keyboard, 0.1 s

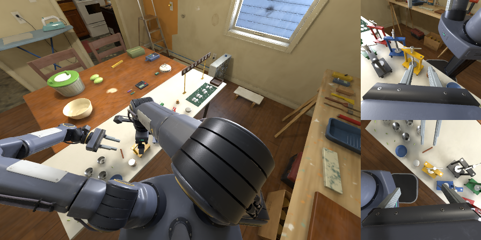R -179 513 258, -26 97 -3, -12 0 99, 110. L -351 613 279, 85 53 -4, -5 0 -100, 38. Camera 768, 0 81 59, 100 0 0

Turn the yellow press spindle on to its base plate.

-
